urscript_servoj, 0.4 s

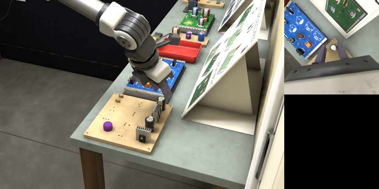R joints -52 106 105 119 110 60 -74, 760 -37 73, 44 -1 -90, -3 -100 0, 36. Torso joints 627. Base. Camera 217 -598 612, 53 62 -58, 77 -64 1
servoj([-0.9052, 1.8450, 1.8349, 2.0783, 1.9120, 1.0422, -1.2876])
rq_move(172)
set_torso([0.627])
set_base([0.000, 0.000, 0.0000])

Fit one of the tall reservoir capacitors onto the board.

servoj([-0.8939, 1.8350, 1.8428, 2.0774, 1.9221, 1.0503, -1.3182])
